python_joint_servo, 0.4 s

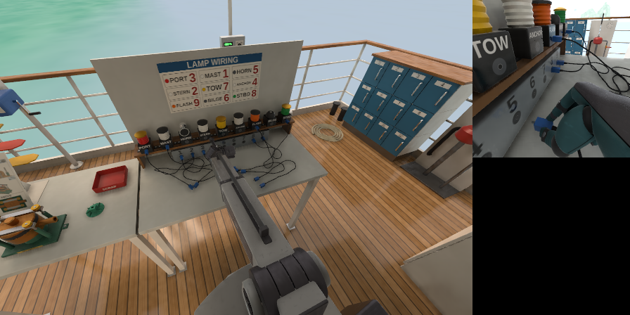R joints 5 76 179 -52 -51 129, 811 -181 48, 62 -7 -78, -10 -99 1, 0, tips 16 36 121, 16 60 122, 7 33 70, -8 29 64, -17 31 56. Torso joints 674. Base. Camera 27 135 836, 64 -31 -71, -44 -90 0
arm.servo_j([0.087, 1.326, 0.179, -0.907, -0.894, 2.257])
arm.gripper.move(0.000)
arm.move_thumb(0.016, 0.036, 0.121)
arm.move_index(0.016, 0.060, 0.122)
arm.move_middle(0.007, 0.033, 0.070)
arm.move_ring(-0.008, 0.029, 0.064)
arm.move_little(-0.017, 0.031, 0.056)
torso.move(0.674)
base.move(0.000, 0.000, 0.000)

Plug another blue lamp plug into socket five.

arm.servo_j([0.077, 1.318, 0.202, -0.965, -0.902, 2.369])
arm.move_thumb(0.023, 0.071, 0.100)
arm.move_index(0.024, 0.022, 0.103)
arm.move_ring(-0.008, 0.029, 0.063)
arm.move_little(-0.017, 0.031, 0.057)
